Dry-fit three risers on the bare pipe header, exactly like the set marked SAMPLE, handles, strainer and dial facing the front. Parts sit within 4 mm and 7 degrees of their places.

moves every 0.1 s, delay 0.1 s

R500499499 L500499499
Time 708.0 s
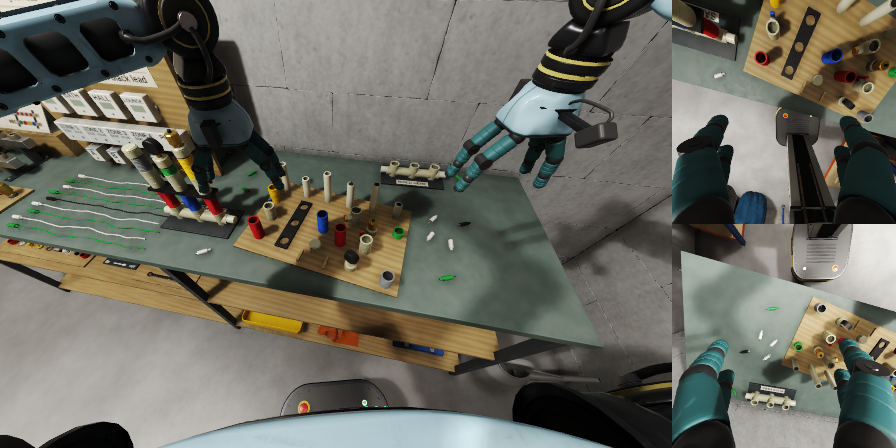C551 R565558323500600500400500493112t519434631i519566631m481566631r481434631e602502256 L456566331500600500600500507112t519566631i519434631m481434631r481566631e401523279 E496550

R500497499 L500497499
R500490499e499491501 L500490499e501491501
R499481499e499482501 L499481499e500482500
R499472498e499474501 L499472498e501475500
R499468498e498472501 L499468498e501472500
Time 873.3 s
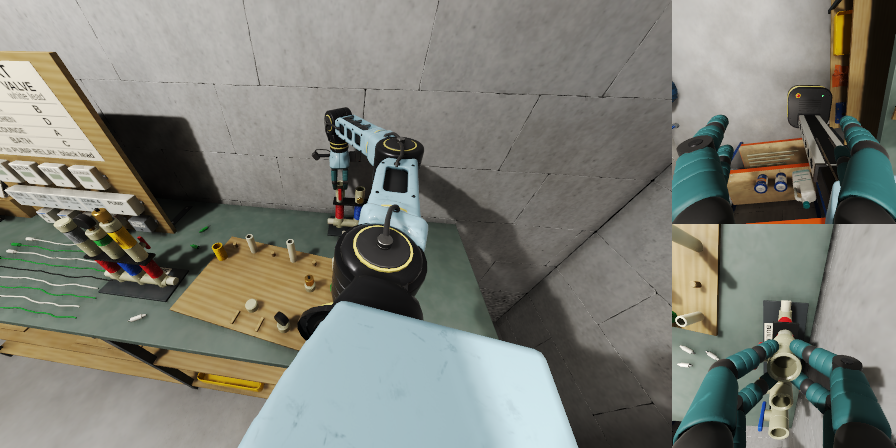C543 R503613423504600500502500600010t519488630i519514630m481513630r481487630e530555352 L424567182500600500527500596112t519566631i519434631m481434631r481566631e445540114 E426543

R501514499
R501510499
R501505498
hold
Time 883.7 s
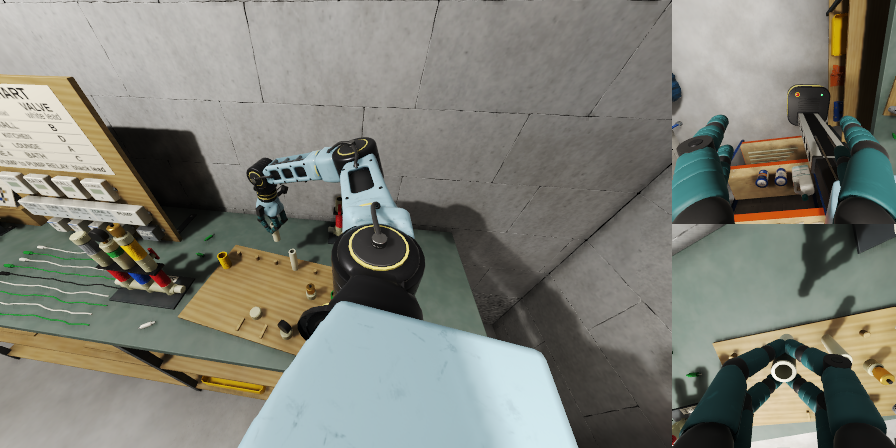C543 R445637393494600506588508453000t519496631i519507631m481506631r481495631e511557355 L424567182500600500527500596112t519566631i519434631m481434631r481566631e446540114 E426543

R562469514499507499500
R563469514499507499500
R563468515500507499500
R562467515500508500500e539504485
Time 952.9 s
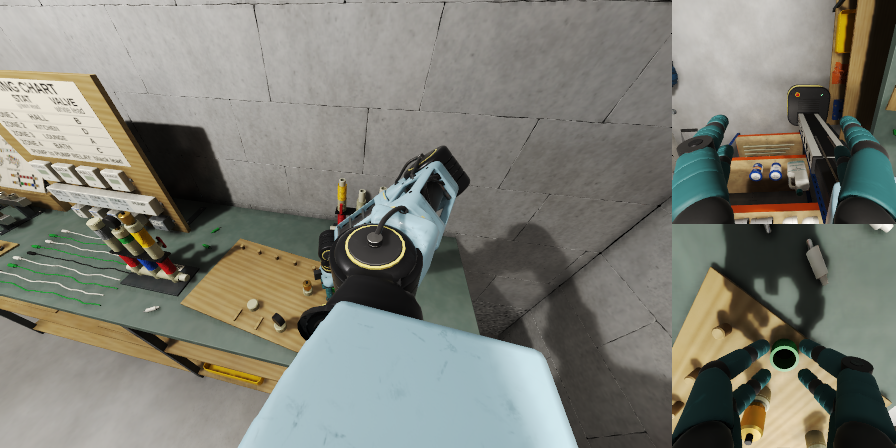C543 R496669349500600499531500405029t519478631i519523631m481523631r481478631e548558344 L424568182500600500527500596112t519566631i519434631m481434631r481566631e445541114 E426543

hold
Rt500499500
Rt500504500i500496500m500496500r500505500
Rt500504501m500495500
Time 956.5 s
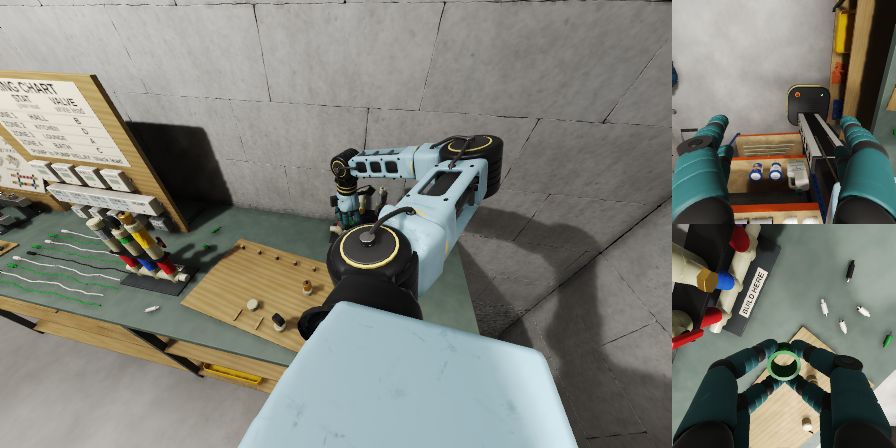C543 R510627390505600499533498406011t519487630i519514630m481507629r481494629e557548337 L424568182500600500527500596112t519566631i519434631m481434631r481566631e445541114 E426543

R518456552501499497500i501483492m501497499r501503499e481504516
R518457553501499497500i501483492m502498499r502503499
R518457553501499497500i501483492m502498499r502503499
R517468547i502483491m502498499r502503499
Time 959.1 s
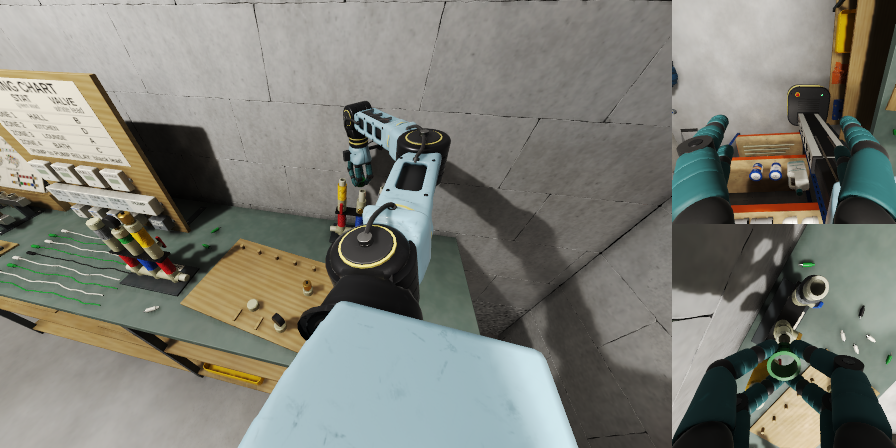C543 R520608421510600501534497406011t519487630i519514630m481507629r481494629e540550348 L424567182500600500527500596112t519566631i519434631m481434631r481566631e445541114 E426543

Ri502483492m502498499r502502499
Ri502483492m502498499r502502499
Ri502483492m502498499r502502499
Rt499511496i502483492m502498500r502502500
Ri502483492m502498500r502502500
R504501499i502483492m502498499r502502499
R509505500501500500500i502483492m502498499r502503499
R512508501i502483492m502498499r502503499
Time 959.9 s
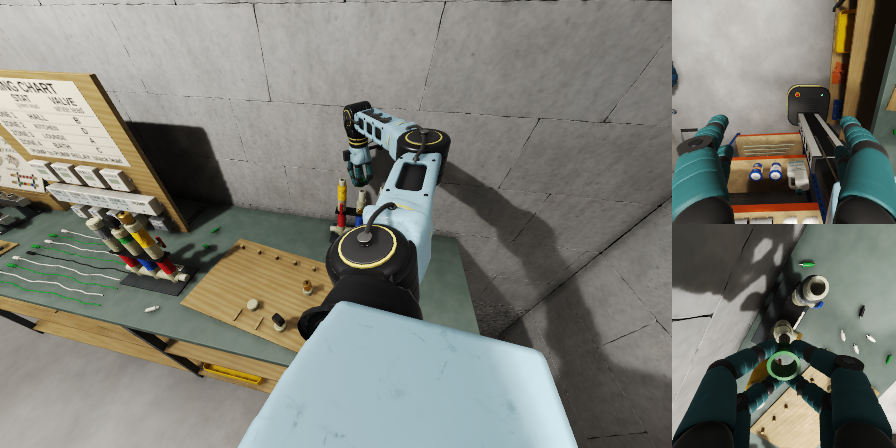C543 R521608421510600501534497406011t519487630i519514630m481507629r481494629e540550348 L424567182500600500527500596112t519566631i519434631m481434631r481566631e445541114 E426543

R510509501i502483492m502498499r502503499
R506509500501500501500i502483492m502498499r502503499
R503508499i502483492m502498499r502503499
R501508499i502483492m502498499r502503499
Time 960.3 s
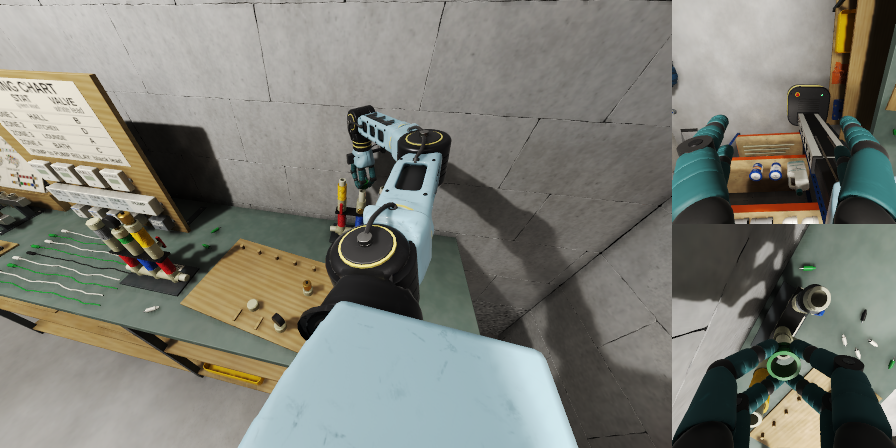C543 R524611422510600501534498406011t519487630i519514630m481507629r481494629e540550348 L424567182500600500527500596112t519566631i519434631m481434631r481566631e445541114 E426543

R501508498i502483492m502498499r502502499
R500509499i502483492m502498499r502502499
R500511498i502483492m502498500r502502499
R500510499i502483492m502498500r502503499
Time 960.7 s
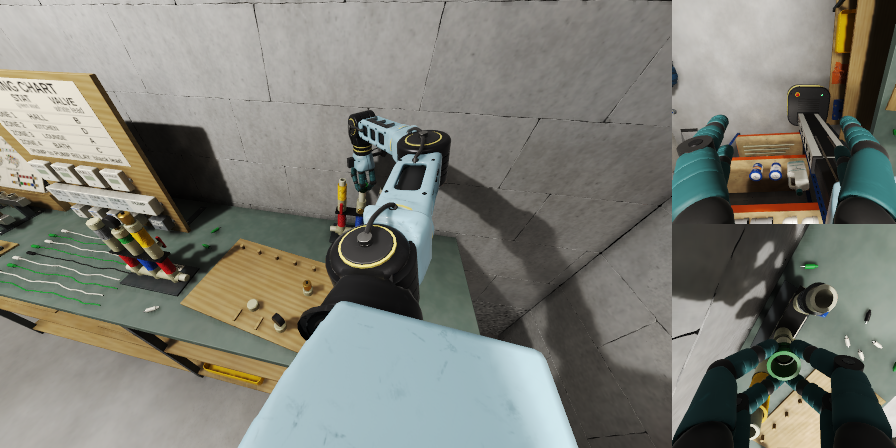C543 R524614422509600502534499406011t519487630i519514630m481507629r481494629e541551348 L424567182500600500527500596112t519566631i519434631m481434631r481566631e445541114 E426543

R501506499i502483492m502498499r502503499
Ri502483492m502498499r502503499
Ri502483492m502498499r502503499
Ri502483492m502498499r502503499
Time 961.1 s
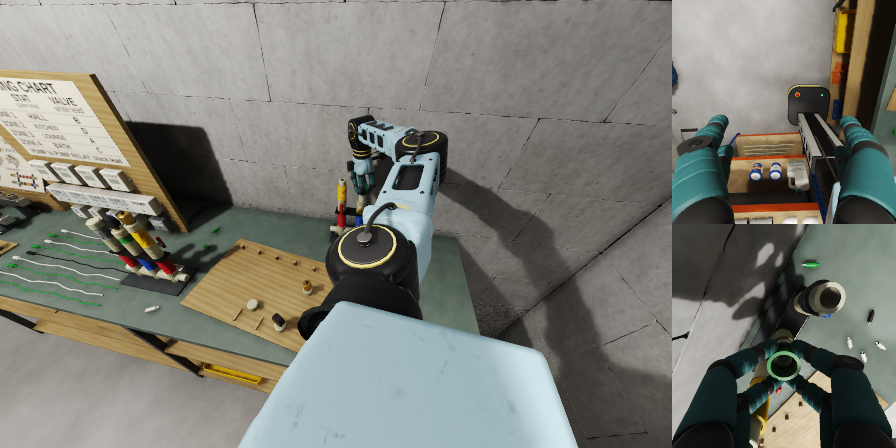C543 R524617422509600502534498406011t519487630i519514630m481507629r481494629e540551348 L424567182500600500527500596112t519566631i519434631m481434631r481566631e445541114 E426543

Ri502483492m502498499r502503499
R500500498i502483492m502498499r502503499
R500507498i502483492m502498499r502502499
R500514498i502483492m502498499r502502499
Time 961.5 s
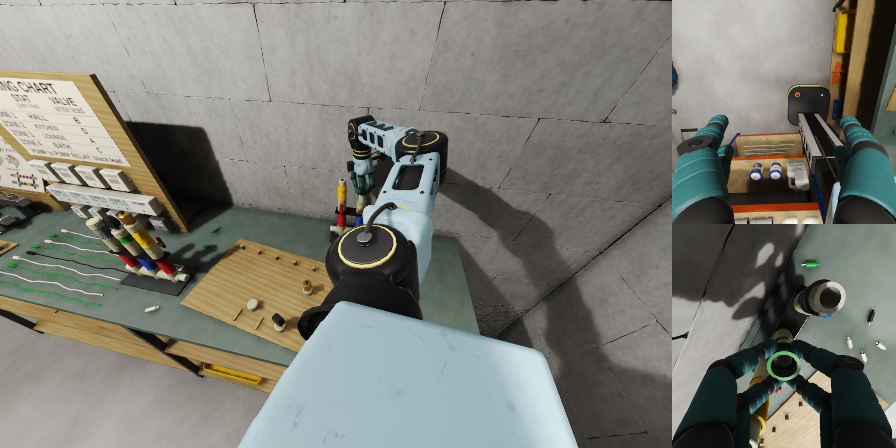C543 R524617422509600502534499406011t519487630i519514630m481507629r481494629e540551348 L424567182500600500527500596112t519566631i519434631m481434631r481566631e445541114 E426543

R501519499i502483492m502498499r502502499
R501520499i502483492m502498499r502503499
R501514499i502483492m502498499r502503499
Ri502483492m502498499r502503499
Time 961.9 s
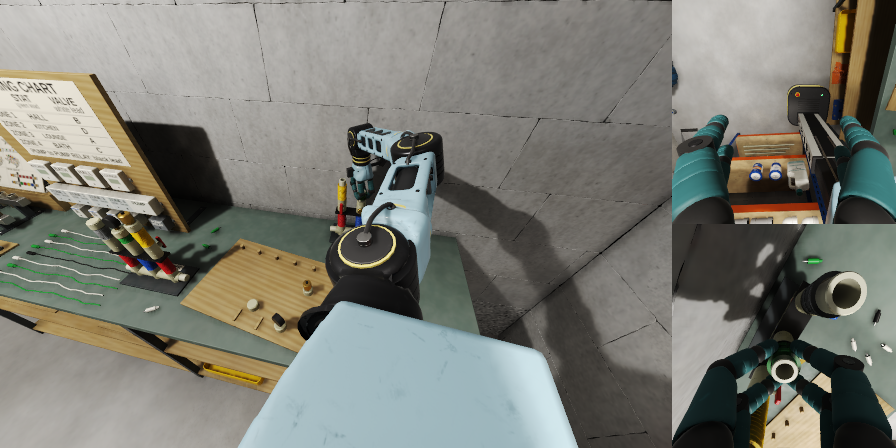C543 R524624422509600502534498406011t519487630i519514630m481507629r481494629e539552349 L424567182500600500527500596112t519566631i519434631m481434631r481566631e445541114 E426543

Ri502483492m502498499r502502499
Ri502483492m502498499r502502499
Ri502483492m502498499r502502499
Ri502483492m502498500r502503499
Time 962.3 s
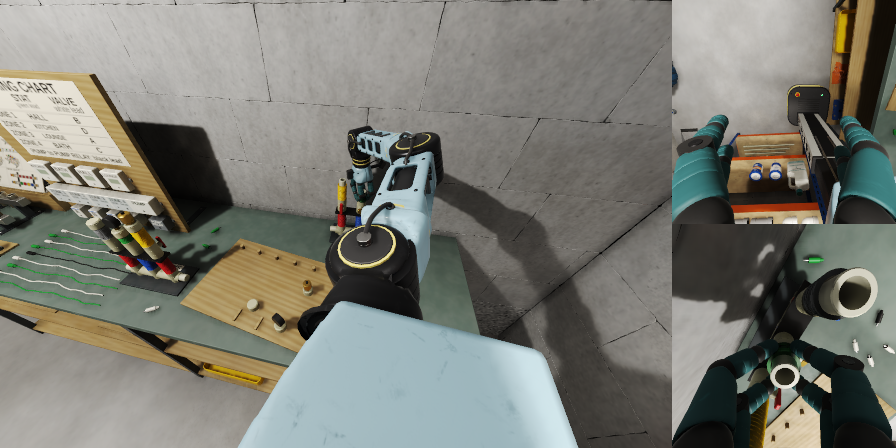C543 R524625422509600502534499406011t519487630i519514630m481507629r481494629e539552349 L424567182500600500527500596112t519566631i519434631m481434631r481566631e445541114 E426543

Rt499505498i501491497m501499500r501501500
Rt500499500i500499500m500500499r500500501
Rt500498500i500502500m500502500r500498500
Rt500496500i500504500m500505500r500496500
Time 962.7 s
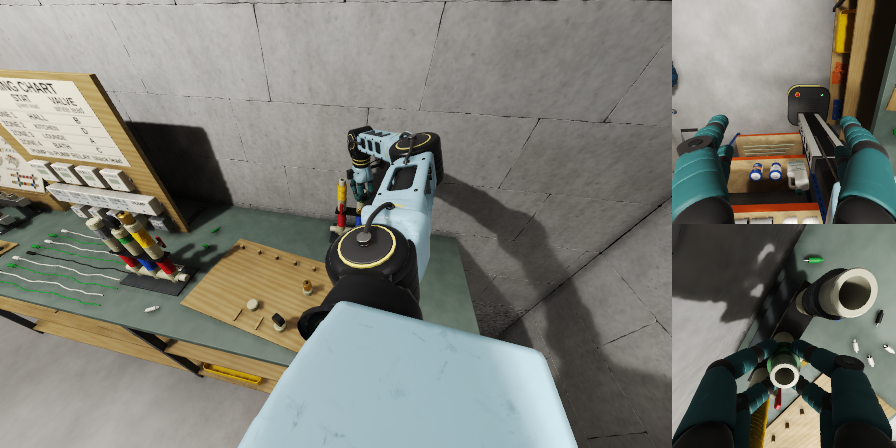C543 R524625422509600502534499406015t520485630i519516631m481508629r481494630e539552349 L424567182500600500527500596112t519566631i519434631m481434631r481566631e445541114 E426543

Rt500494500i500506500m500511501r500487500
Rt499493501i500507500m500513502r500484501
Rt499494501m500511502r500485501
Rt499499500i500501500m500505501r500494500
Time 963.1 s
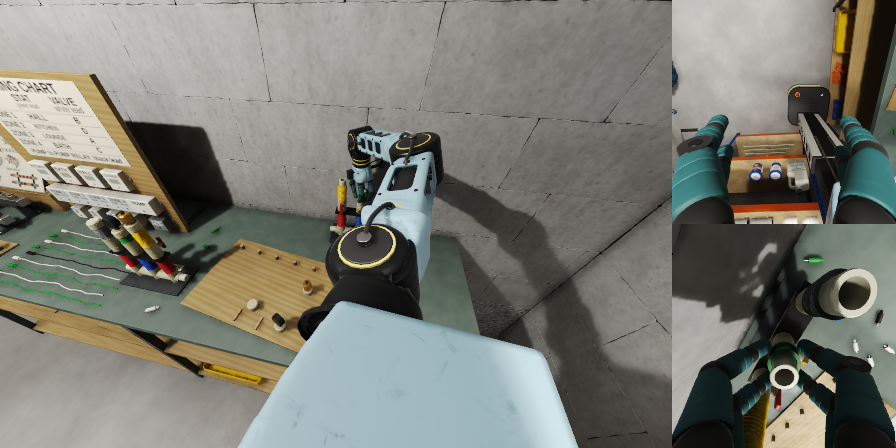C543 R524625422509600502534499406028t519478631i519522631m481518630r481482630e539552349 L424567182500600500527500596112t519566631i519434631m481434631r481566631e445541114 E426543

Rt500501500i500498500r500499500
hold
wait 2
R500483498
R500467497t500494500i500507500m500507500r500493500e509498496
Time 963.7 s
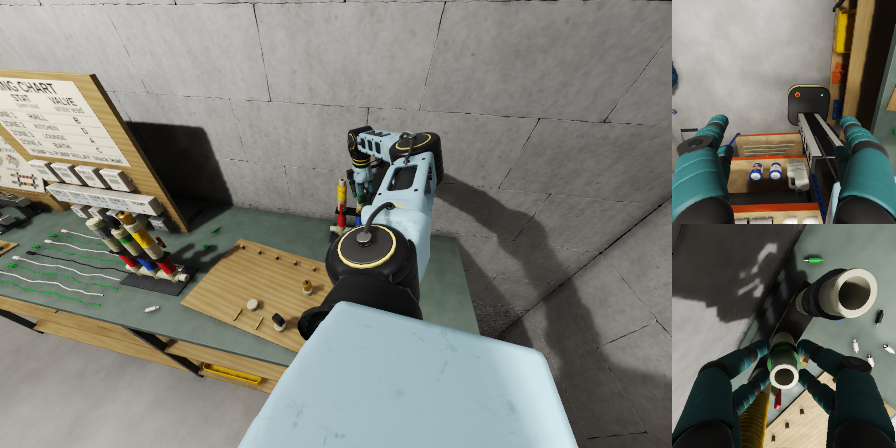C543 R524625422509600502534499406027t519478631i519521631m481521631r481478630e539552349 L424567182500600500527500596112t519566631i519434631m481434631r481566631e445541114 E426543

R498455488500499500500
R495456475
R491474459500498500500
R486496445499498501500
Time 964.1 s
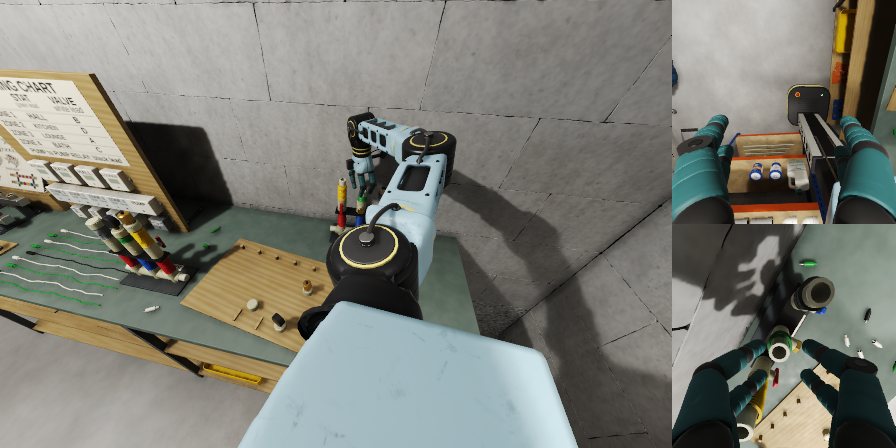C543 R523613419509600502535499406038t519473631i519527631m481527631r481473631e544550346 L424567182500600500527500596112t519566631i519434631m481434631r481566631e445541114 E426543

R482514436499497501500e536493472
R479523433498497502500e531495473
R476525433498497502500e525498477
R473526434498497502500e518498482
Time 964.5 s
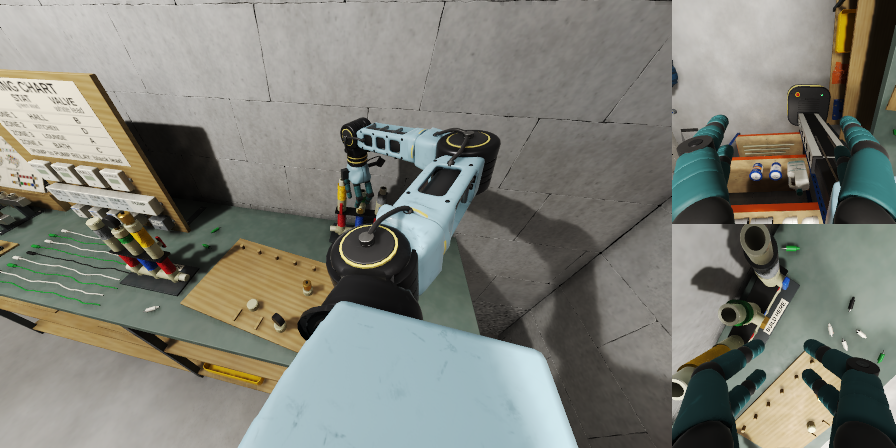C543 R517614401509600503538500407040t519472631i519528631m481528631r481472631e556547337 L424567182500600500527500596112t519566631i519434631m481434631r481566631e445540114 E426543

R470526436498497502500e512500488
R466527438498497502500
R462527441498497502500
R459528444498496502500
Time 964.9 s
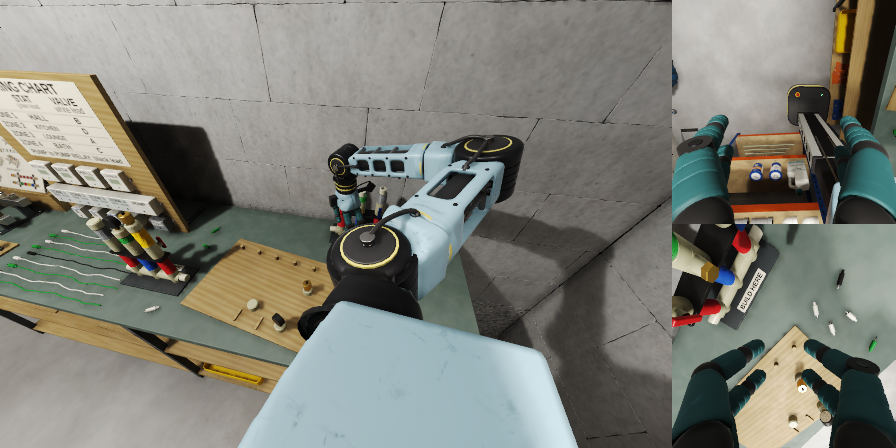C543 R507623380507600502541499409040t519472631i519528631m481528631r481472631e561547333 L424568182500600500527500596112t519566631i519434631m481434631r481566631e445541114 E426543

R455528448498496502500e484506517
R452528452498496503500e475511523
R448528456e469513528
R445527460499497502500e459515532
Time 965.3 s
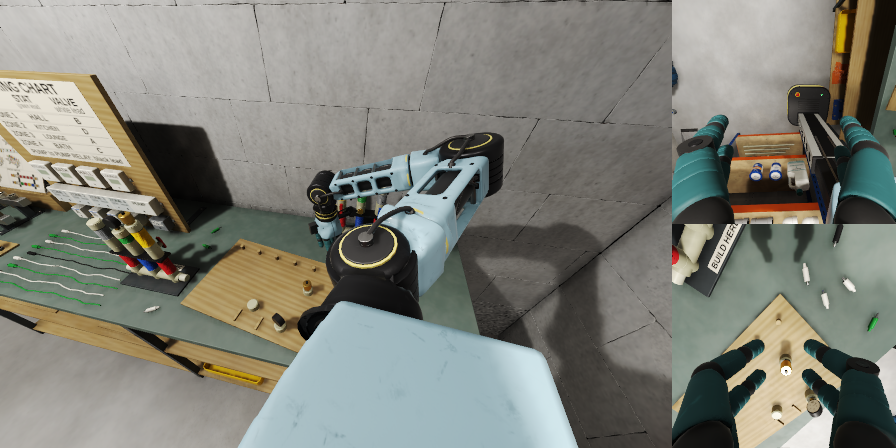C543 R493633362505600501545499411040t519472631i519528631m481528631r481472630e556548338 L424568182500600500527500596112t519566631i519434631m481434631r481566631e445541114 E426543

R442527464499496502500
R441527467499496502500
R439526471499496502500
R437525475500497502500
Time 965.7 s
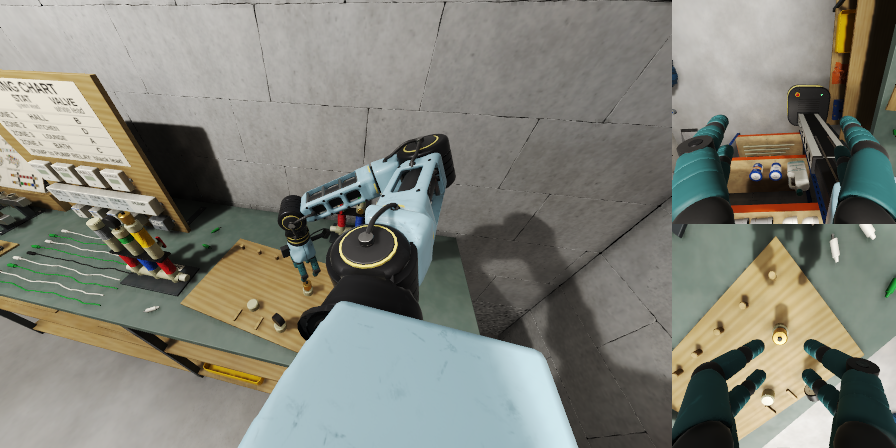C543 R474642350504600501549499413040t519472631i519528631m481528631r481472630e540553348 L424568182500600500527500596112t519566631i519434631m481434631r481566631e445541114 E426543

R436524479500497502500
R435524482500497503500
R434525485500497503500
R437526488500497503500
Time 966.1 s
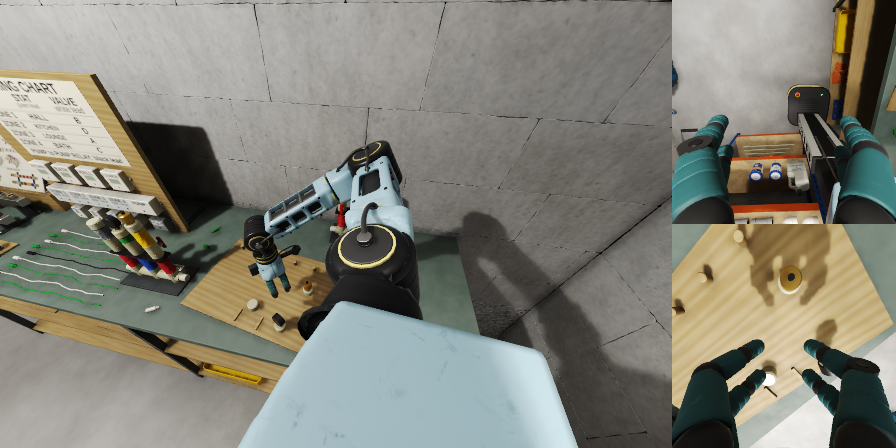C543 R452651343502600500552499415040t519472631i519528631m481528631r481472630e517560355 L424568182500600500527500596112t519566631i519434631m481434631r481566631e446541114 E426543

R449528491
R465529494e457515491
R482521496500499501500
R494511499
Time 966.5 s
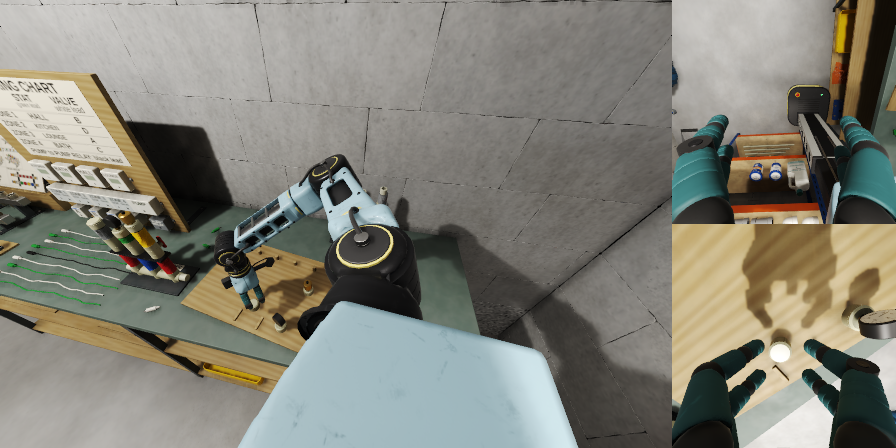C543 R434661339501600500554499416040t519472631i519528631m481528631r481472630e498567353 L424568182500600500527500596112t519566631i519434631m481434631r481566631e446541114 E426543

hold
hold
hold
hold
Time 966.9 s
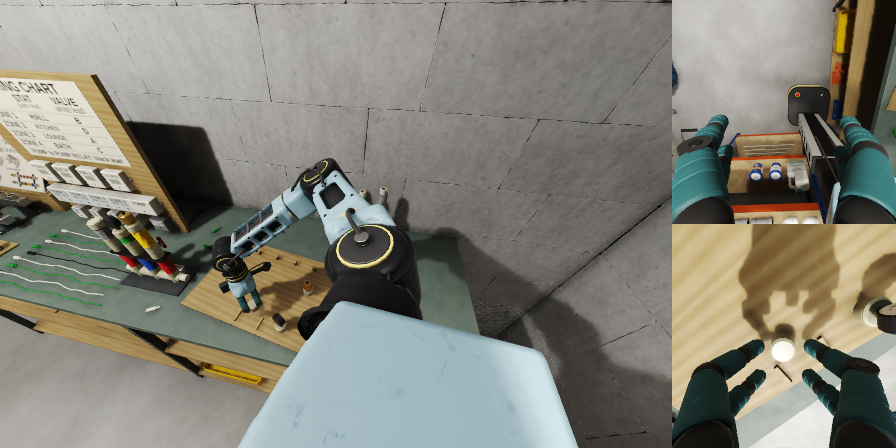C543 R432664339500600500555500416040t519472631i519528631m481528631r481472630e495568352 L424568182500600500527500596112t519566631i519434631m481434631r481566631e446541114 E426543

hold
hold
R501499500
R501499501
hold
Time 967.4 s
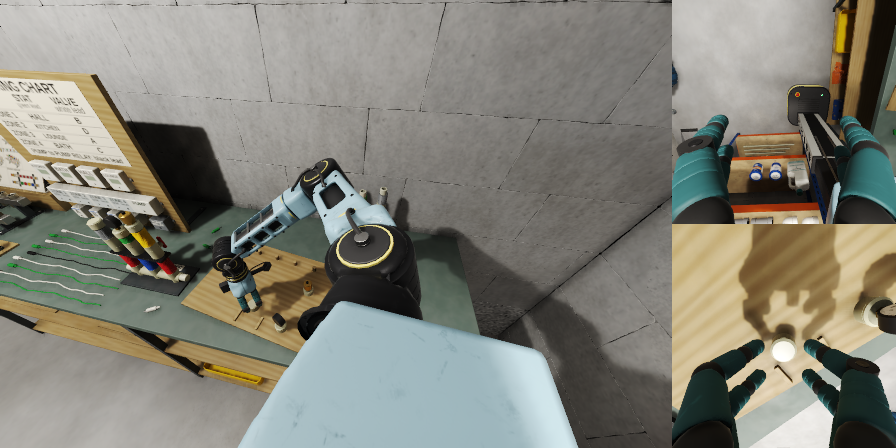C543 R432664339500600500555500416040t519472631i519528631m481528631r481472630e495568352 L424568182500600500527500596112t519566631i519434631m481434631r481566631e446541114 E426543

hold
hold
R500509500t500505500i500496500m500495500r500504500
R500517500
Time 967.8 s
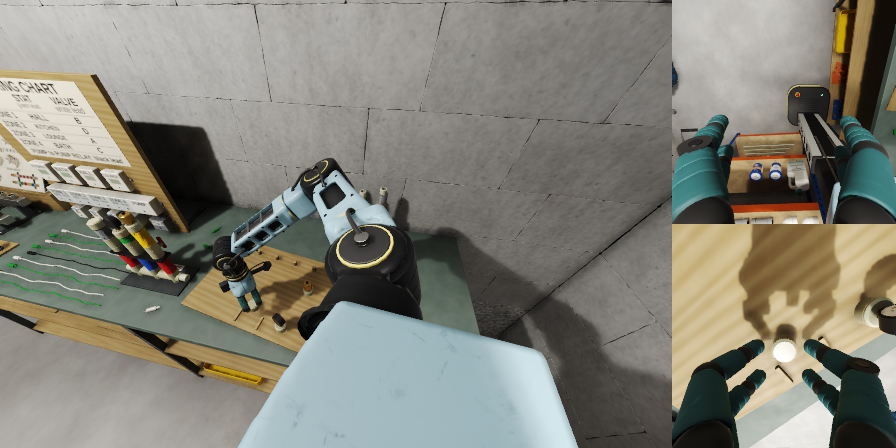C543 R432664339500600500555500416040t519472631i519528631m481528631r481472630e495568352 L424568182500600500527500596112t519566631i519434631m481434631r481566631e446541114 E426543

R500523499t500505500i500496500
R501523499i500496500m500497500r500504500
R501516499t500502500m500497500
Rt500506498i500491498m500491498r500509498
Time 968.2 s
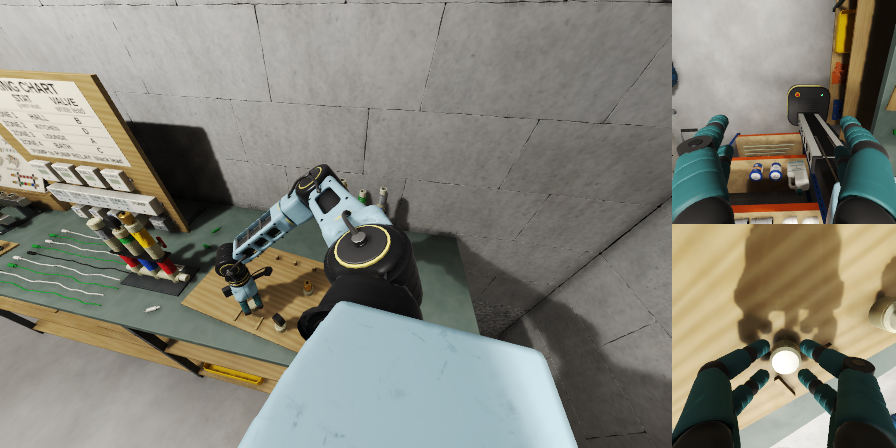C543 R432671339500600500555499416029t519478631i519523631m481523631r481476630e493571351 L424568182500600500527500596112t519566631i519434631m481434631r481566631e446541114 E426543

Rt500502500i500498500m500498500r500502500
Rt500504501i500497501m500496501r500503501
Rt500502501i500498501m500498501r500502501
Rt500504501i500497501m500496501r500503501
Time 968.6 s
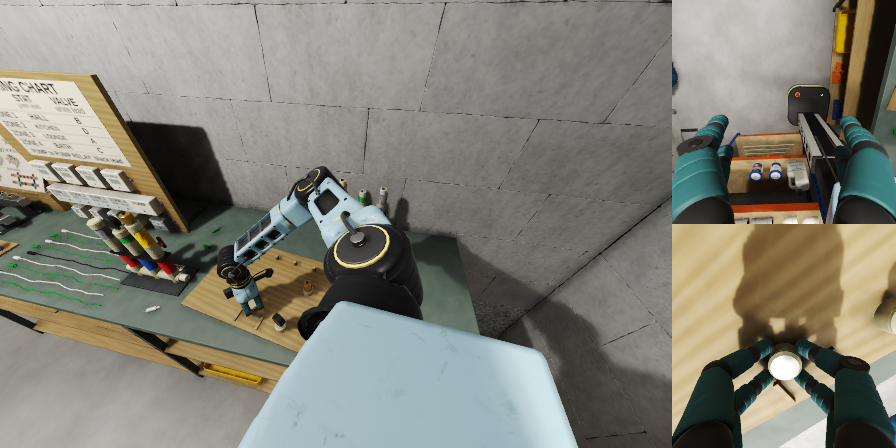C543 R432672339500600500555500416021t519482631i519519631m481518631r481480631e492572350 L424568182500600500527500596112t519566631i519434631m481434631r481566631e446541114 E426543

Rt500505500i500496500m500495500r500504500
Rt500505500i500495500m500495500r500504500
Rt500501500i500495500m500499500r500505500
Ri500499500
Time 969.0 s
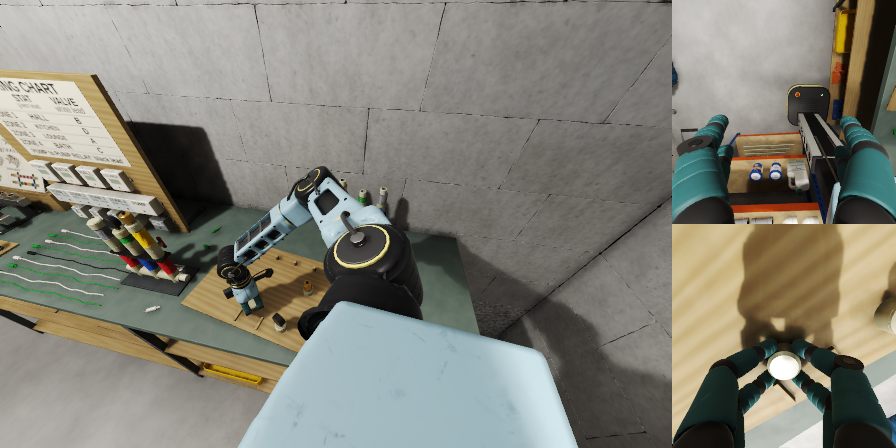C543 R432672339500600500555500416014t519486632i519516631m481515631r481484631e492572350 L424568182500600500527500596112t519566631i519434631m481434631r481566631e446541114 E426543

Rt500503499i500497499m500496499r500502500
Rt500508497i500492497m500489496r500507497
Rt500512495i500485494m500483493r500513494
R501498500t499512495i500483493m500482492r500515493
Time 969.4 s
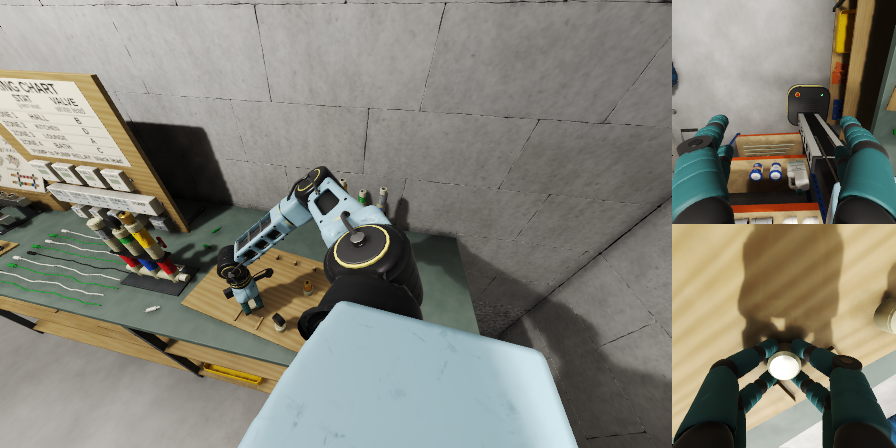C543 R432672339500600500555500416011t519487631i519515631m481514631r481486631e492572350 L424568182500600500527500596112t519566631i519434631m481434631r481566631e446541114 E426543

R501488500
R501477500m500484493
R501469500
R501469499
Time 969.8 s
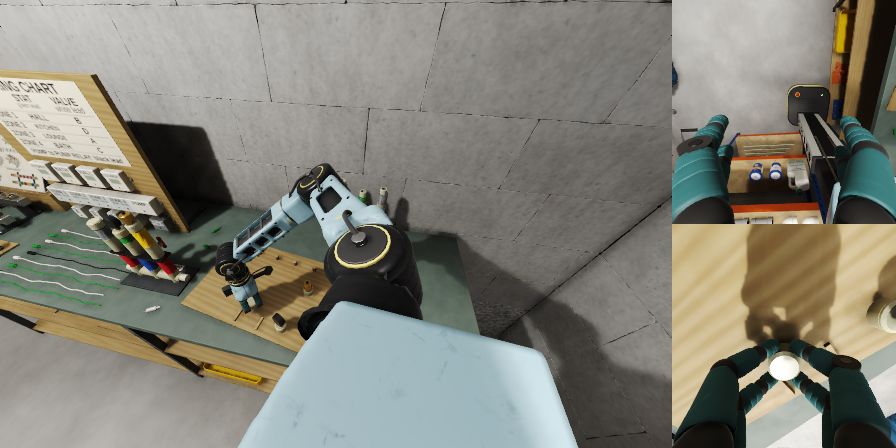C543 R432668339500600500555500416009t519488631i519514631m481513631r481487630e494570351 L424568182500600500527500596112t519566631i519434631m481434631r481566631e446541114 E426543

R501478499
hold
hold
hold
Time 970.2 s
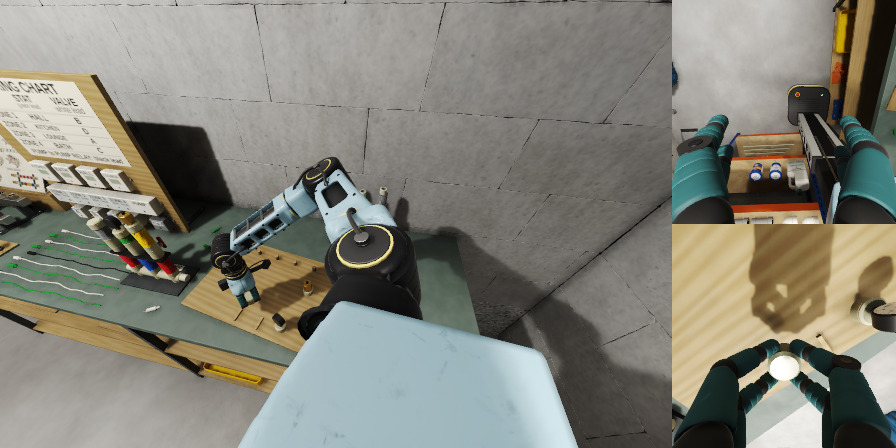C543 R432661339500600500555500416009t519488631i519514631m481513631r481487630e496567353 L424568182500600500527500596112t519566631i519434631m481434631r481566631e446541114 E426543

hold
R501499500
R507495504
R518489512500501500500
R531481522500502500500
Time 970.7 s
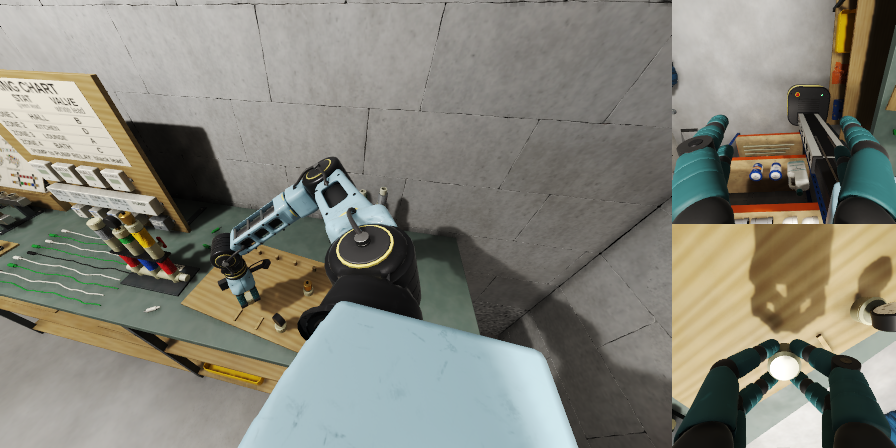C543 R432661339500600500555500416009t519488631i519514631m481513631r481487630e497567353 L424568182500600500527500596112t519566631i519434631m481434631r481566631e446541114 E426543

R543475531500503500500
R550471536500503500500
R554470538500503499500
R554469538500503499500
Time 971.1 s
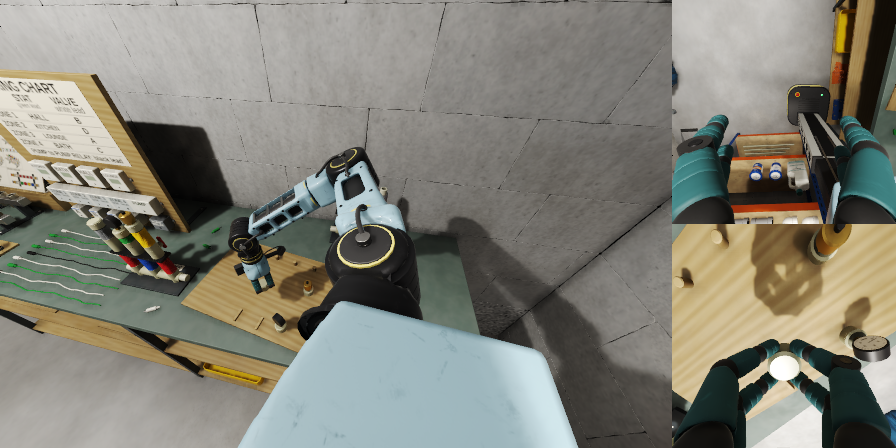C543 R444654348500600500552500415009t519488631i519514631m481513631r481487630e512562355 L424568182500600500527500596112t519566631i519434631m481434631r481566631e446541114 E426543

R553469538500503499500
R553469538500503499500e553486488
R553468537500503499500e551489484
R554469537500504499500e547492481
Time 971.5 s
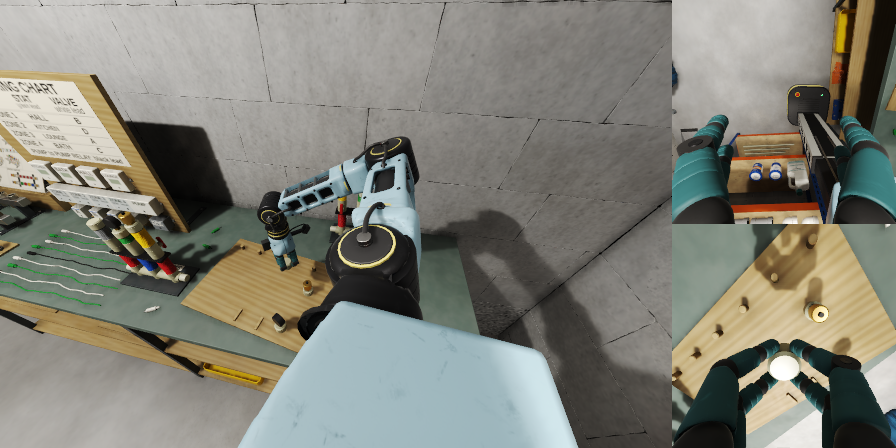C543 R462643362500600500549500413009t519488631i519514631m481513631r481487630e531555352 L424568182500600500527500596112t519566631i519434631m481434631r481566631e446541114 E426543

R554469537e541493480
R554469538500503499500e536494480
R553468538500503498500
R553468538500504498500
